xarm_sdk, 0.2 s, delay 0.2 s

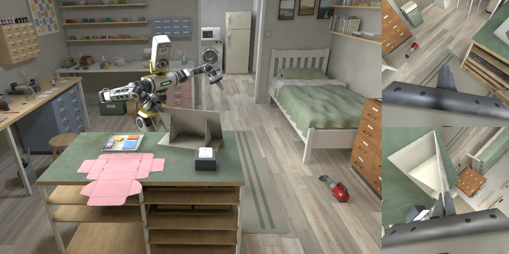R 432 -311 1050, 38 63 -68, -39 78 50, 3. L 429 321 1055, 71 0 -71, -24 -94 -24, 0. Base. Camera 1763 -1339 1704, -65 63 -42, 71 71 -3
right.set_servo_cartesian([431.6, -310.8, 1050.1, 143.9, 32.6, -174.8])
right.set_gripper_position(22)
left.set_servo_cartesian([429.3, 320.5, 1054.9, -161.2, -41.7, -27.1])
left.set_gripper_position(0)
base.move(0.0, 0.0, 0.0)

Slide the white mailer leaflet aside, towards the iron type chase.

right.set_servo_cartesian([432.9, -250.9, 1050.0, 143.9, 32.6, -183.9])
right.set_gripper_position(26)
left.set_servo_cartesian([429.3, 320.7, 1054.6, -161.2, -41.7, -27.2])
